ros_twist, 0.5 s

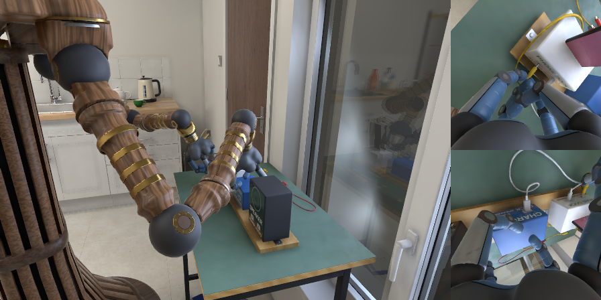R 565 -287 900, 25 30 -92, 90 27 34, 23, tips 0 -20 161, 146 0 157, 0 23 162, -145 0 158. L 579 -62 856, 41 -16 -90, 83 -33 44, 0, tips 0 -33 117, 11 1 179, 0 7 154, -9 2 178. Base. Camera -67 -1021 1369, 57 75 -33, 80 -60 0

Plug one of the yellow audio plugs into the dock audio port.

right_twist: {linear: {x: 0.000, y: 0.000, z: 0.000}, angular: {x: 0.00, y: 0.00, z: 0.00}}
right_gripper: {position: 0.049}
right_thumb: {thumb_x: 0.000, thumb_y: -0.004, thumb_z: 0.000}
right_index: {index_x: 0.000, index_y: 0.000, index_z: 0.000}
right_middle: {middle_x: 0.000, middle_y: 0.000, middle_z: 0.000}
right_ring: {ring_x: 0.000, ring_y: 0.000, ring_z: 0.000}
left_twist: {linear: {x: 0.007, y: -0.001, z: 0.001}, angular: {x: 0.00, y: 0.00, z: 0.00}}
left_gripper: {position: 0.000}
left_thumb: {thumb_x: 0.000, thumb_y: 0.000, thumb_z: 0.000}
left_index: {index_x: 0.000, index_y: 0.000, index_z: 0.000}
left_middle: {middle_x: 0.000, middle_y: 0.000, middle_z: 0.000}
left_ring: {ring_x: 0.000, ring_y: 0.000, ring_z: 0.000}
cmd_vel: {linear: {x: 0.000, y: 0.000}, angular: {z: 0.000}}
